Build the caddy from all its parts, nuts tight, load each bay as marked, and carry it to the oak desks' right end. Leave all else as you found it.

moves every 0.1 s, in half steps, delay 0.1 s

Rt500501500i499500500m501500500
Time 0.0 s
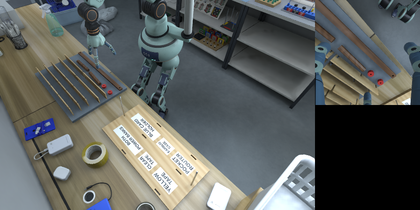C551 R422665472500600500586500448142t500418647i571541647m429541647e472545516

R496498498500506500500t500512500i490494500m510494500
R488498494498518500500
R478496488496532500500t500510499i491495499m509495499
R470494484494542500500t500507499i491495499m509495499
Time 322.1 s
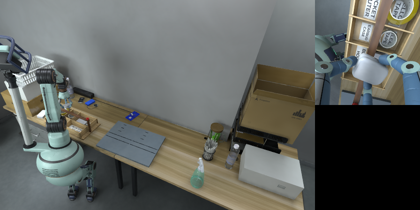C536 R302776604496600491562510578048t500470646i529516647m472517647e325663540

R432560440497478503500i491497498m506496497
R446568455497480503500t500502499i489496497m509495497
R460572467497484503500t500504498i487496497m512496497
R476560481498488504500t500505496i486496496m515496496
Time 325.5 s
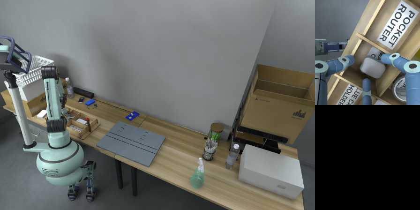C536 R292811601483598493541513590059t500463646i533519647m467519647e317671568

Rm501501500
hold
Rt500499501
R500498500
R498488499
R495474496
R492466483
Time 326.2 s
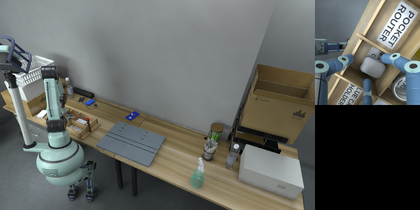C536 R291809601483598494541513590060t500462647i533519647m467519647e318670565

R488464473
R484462467
R483462464
R484468467
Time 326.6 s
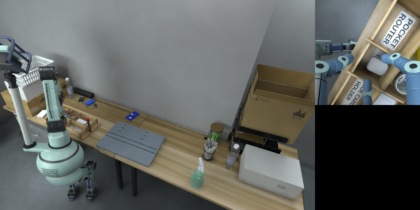C536 R289801595483598494541513590060t500462647i533519647m467519647e320666553

R486476477
R492488488
hold
hold
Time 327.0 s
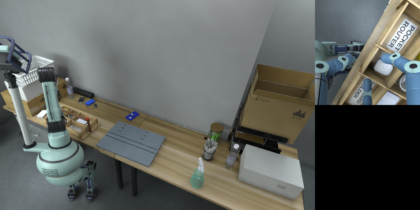C536 R286797590483598494541513590060t500462647i533519647m467519647e322665549

hold
R500482500t500489500i509506500m490506500
R500460500t500481500i517510500m483510500
R501440503500498500500
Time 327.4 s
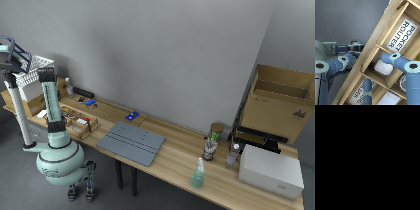C536 R286793590483598494541513590078t500453647i540523647m460523647e324664545

R502426512500494500500t500490499
R504422537502480501500
R506430566503466499500
R509454591505454498500
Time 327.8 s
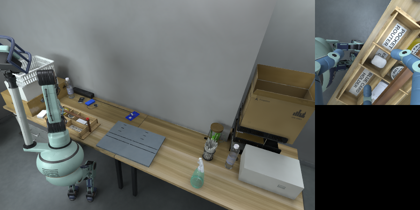C536 R287778596483598493532512594098t500443646i550529647m451529647e326663538

R510482607505446498500
R512496614505442498500
R511500611507444499500
R511502611507444499500
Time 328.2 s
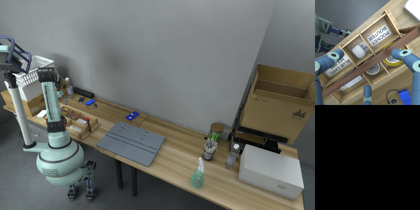C536 R289774618488599491492509599099t500443646i550529647m450529647e320667556

R511502610507444499500
R512500612507444499500
R512500612507448499500
R513504610507460499500
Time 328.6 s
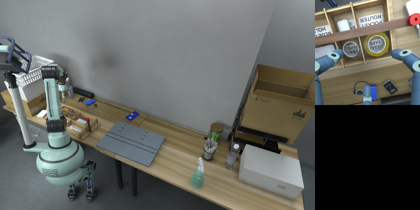C536 R292774643492599490452505588099t500443646i550529647m450529647e316675575

R512512608507468499500
R511532601507464499500
R509556591507458499500
R508572586507454499500
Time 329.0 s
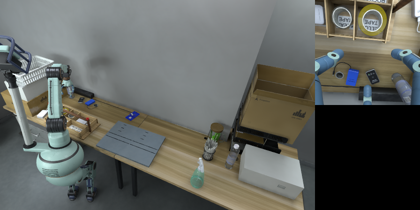C536 R295781667495600492427502568099t500443646i550529647m450529647e314688592

R508578582507452499500
R508580577507452499500
R508582577507452499500
R508582577507452499500
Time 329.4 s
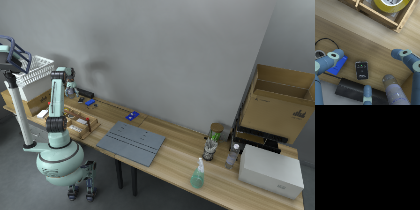C536 R297798685498600495407501537099t500443646i550529647m450529647e312706607

R506580577506452501500
R507574570506456501500
R506564561507462499500
R505548548507470499500
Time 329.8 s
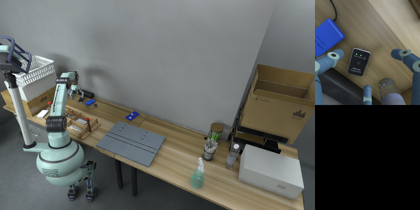C536 R299813699500600498400500506099t500443646i550529647m450529647e311728617

R502536536504478500500
R500518520
R499508506502496501500
hold
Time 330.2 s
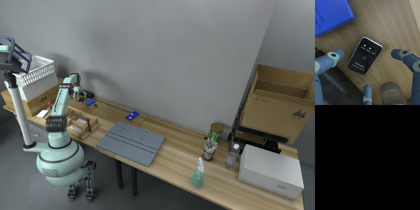C536 R299818704500600500400500495099t500443646i550529647m450529647e311738620

hold
R497510501
R497522501
R500528500
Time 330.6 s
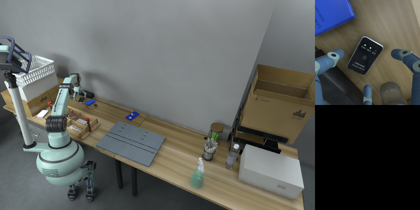C536 R299820704500600500400500495099t500443646i550529647m450529647e311739620

R500526500500502500500
R500526500
R498524499
R500516500
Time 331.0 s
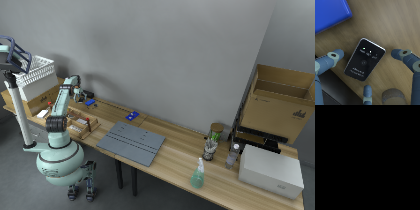C536 R299825704500600500400500496099t500443646i550529647m450529647e310742621

hold
R500500500
hold
Rt500514500i491495500m509495500
Rt500516500i484491500m515491500
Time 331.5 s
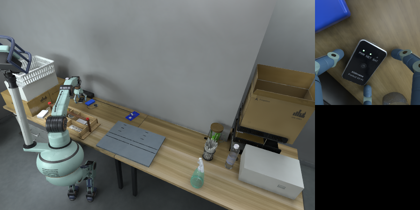C536 R299827704500600500400500496095t500445646i548528647m452528647e310742621

Rm514492500
hold
Rt500506500i493495499m508495499
Rt500510499i493494498m510492498
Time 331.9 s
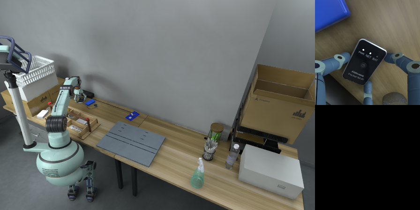C536 R299827704500600500400500496070t500455647i535521647m463523647e310742621

Rt500513499i493493498m513489498
Rt500515498m514486497
Rt500517497i496494498m514484496
Rt500519496i497494499m513481495
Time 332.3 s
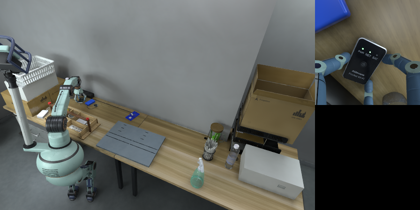C536 R299827704500600500400500496066t500456647i533519646m466523647e310742621

hold
hold
R500484500
R500468500
R499456497500502500500
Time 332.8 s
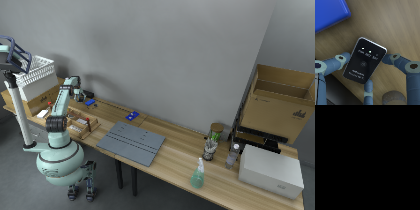C536 R299823704500600500400500496066t500456647i533520646m466522647e311740620

R496452489500506500500
R492446479500514500500
R489442465500524500500
R485436450500536500500
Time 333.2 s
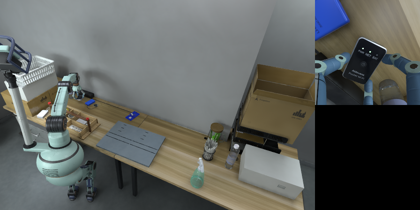C536 R297812700500600500400500507066t500456647i533520646m466522647e310726617

R479428437500544500500
R476426431498548499500
R475424428498550499500
R476424429498550499500
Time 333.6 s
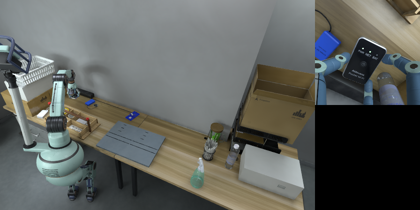C536 R292797686500600500409500541066t500456647i533520646m466522647e309704605

R476422431500550500500
R476424431499550502500
R475428428497548501500
R471442420498542499500
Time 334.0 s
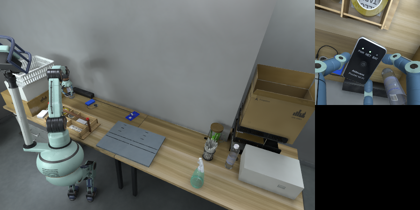C536 R286779668500600501432499574066t500456647i533520646m466522647e310687591

R468458412498536499500
R467478405497534501500
R467492401497536501500
R465500400498540499500
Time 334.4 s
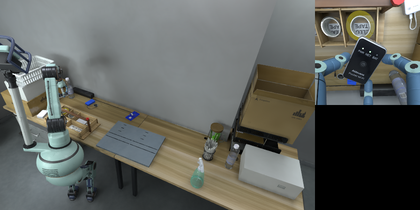C536 R280775650500600501451500587066t500456647i533520646m466522647e311676576

R463500399498544499500
R467500401499546502500
R467502401499548502500
R467514401497552501500
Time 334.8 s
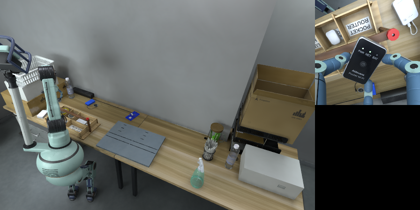C536 R272776626500600501488499599066t500456647i533519646m466522647e313670563

R467528405497554501500
R469546415497552501500
R473560425497550501500
R481566444499544502500
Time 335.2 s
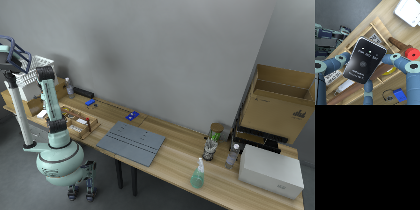C536 R266786608500600500526500597066t500456647i533519646m466522647e313668558

R487564460500536500500
R491554474499528502500
R496540485499518502500
R499520493500510500500
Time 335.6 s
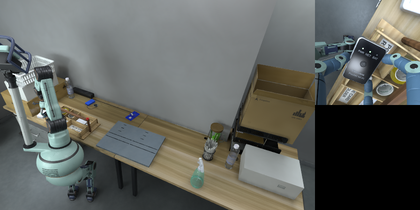C536 R264796603500600500542500591066t500456647i533519646m466522647e308670562

R499506497
hold
hold
R504510515501500494500
R508520527501502487500
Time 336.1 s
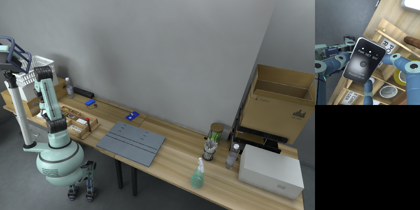C536 R264797603501600500544499590066t500456647i533519646m466522647e307671564

R510526533501502487500
R512528532500502491500
R515528531500502496500
R516528529
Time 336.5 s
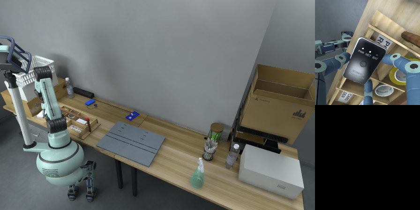C536 R267803610509600500545496589066t500456647i533519646m466522647e302675571

R511526520
R506522511
R502514505
hold
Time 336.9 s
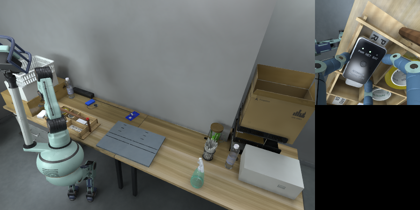C536 R269809614509600500545496589066t500456647i533519646m466522647e301678574

hold
Rt500502499i502500500m500497499
Rt500501500i501500500m500499500
Rt500499500i501500500m499500500
Rt500498500i502501500m498501500
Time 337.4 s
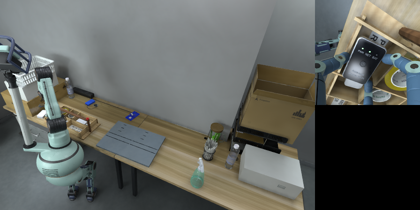C536 R269809614509600500545496589068t500454647i533520646m465523647e301678574

Rt500496500i504502500m496502500
Ri507504500m495502499
Rt500500499i506503500m496501499
Rm498499499
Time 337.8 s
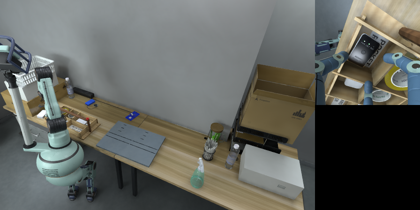C536 R269809614509600500545496589077t500451647i538523646m461525647e301678574

Rm499499500
hold
hold
R496486489501500498500
R492470479
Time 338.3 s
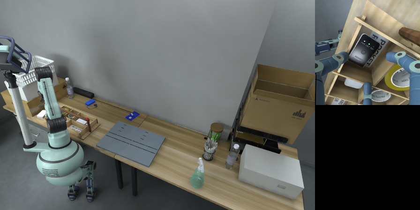C536 R269809613509600500545496589078t500453646i540524646m459524647e301677573

R484458467
R479454458
R478460460
R484470467
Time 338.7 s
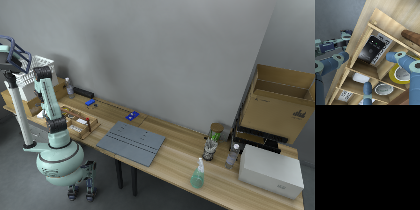C536 R265799605510600501545495589078t500453646i540524646m459524647e304672565

R493484482
R498494495
hold
hold
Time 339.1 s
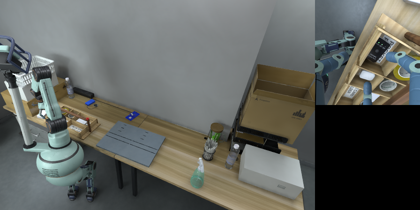C536 R264796603510600501545495589078t500453646i540524646m459524647e305671564

R484504506501510503500t500494500i506503500m495503500
R468506512500524504500t500484500i514508500m486508500
R453510519500536504500m487507500
R440514524499546506500i509505500
